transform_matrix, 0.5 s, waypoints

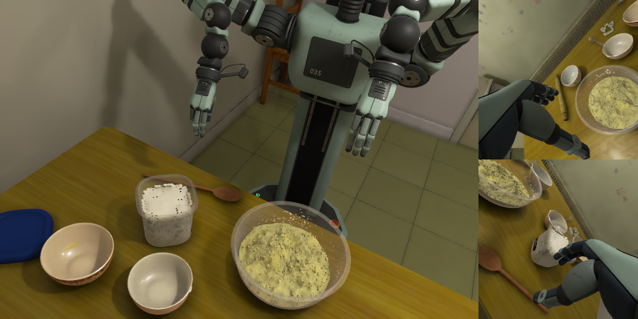R 442 -245 973, 1 0 -100, 99 15 1, 57, tips 13 5 105, 20 74 106, 5 75 106, -9 34 56. L 518 126 1142, 0 0 -100, -100 0 0, 81, tips 13 10 103, 18 -89 104, 3 -89 105, -11 -90 102. Camera 1209 112 1605, -72 -23 -66, -39 92 10
right matrix: -0.149 0.989 0.008 0.442 0.989 0.149 -0.002 -0.245 -0.003 0.008 -1.000 0.973; gripper: 0.057; thumb: 0.013 0.005 0.105; index: 0.020 0.074 0.106; middle: 0.005 0.075 0.106; ring: -0.009 0.034 0.056
left matrix: 0.000 -1.000 -0.001 0.518 -1.000 0.000 0.002 0.126 -0.002 0.001 -1.000 1.142; gripper: 0.081; thumb: 0.013 0.010 0.103; index: 0.018 -0.089 0.104; middle: 0.003 -0.089 0.105; ring: -0.011 -0.090 0.102

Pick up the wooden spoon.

right matrix: -0.153 0.988 0.012 0.460 0.988 0.153 0.003 -0.247 0.001 0.012 -1.000 0.861; gripper: 0.039; thumb: 0.013 0.014 0.105; index: 0.020 0.065 0.106; middle: 0.005 0.065 0.106
left matrix: -0.001 -1.000 -0.001 0.519 -1.000 0.001 0.001 0.126 -0.001 0.001 -1.000 1.141
